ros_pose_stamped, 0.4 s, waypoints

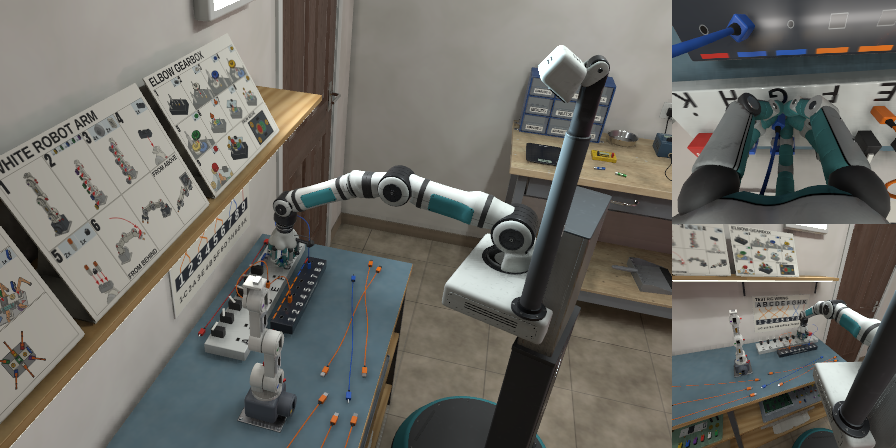R 796 113 65, 8 -3 -100, 64 77 3, 12, tips 0 -13 145, 11 -4 144, 7 10 144, -6 15 145, -13 -8 145. Base. Camera -232 1455 1289, 44 -72 -53, -84 -54 5
pose: {position: {x: 0.7959, y: 0.1130, z: 0.0650}, orientation: {x: 0.340, y: 0.939, z: -0.001, w: 0.043}}
gripper: {position: 0.0116}
thumb: {thumb_x: 0.0000, thumb_y: -0.0132, thumb_z: 0.1448}
index: {index_x: 0.0108, index_y: -0.0038, index_z: 0.1441}
middle: {middle_x: 0.0072, middle_y: 0.0098, middle_z: 0.1440}
ring: {ring_x: -0.0061, ring_y: 0.0147, ring_z: 0.1454}
little: {little_x: -0.0133, little_y: -0.0080, little_z: 0.1453}
base: {forward: 0.0000, left: 0.0000, turn_left: 0.000}

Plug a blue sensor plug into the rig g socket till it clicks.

pose: {position: {x: 0.7994, y: 0.1130, z: 0.0625}, orientation: {x: 0.340, y: 0.939, z: -0.002, w: 0.047}}
gripper: {position: 0.0110}
thumb: {thumb_x: 0.0000, thumb_y: -0.0142, thumb_z: 0.1448}
index: {index_x: 0.0118, index_y: -0.0038, index_z: 0.1441}
middle: {middle_x: 0.0082, middle_y: 0.0109, middle_z: 0.1440}
ring: {ring_x: -0.0071, ring_y: 0.0107, ring_z: 0.1444}
little: {little_x: -0.0123, little_y: -0.0040, little_z: 0.1443}
base: {forward: 0.0001, left: -0.0003, turn_left: 0.000}
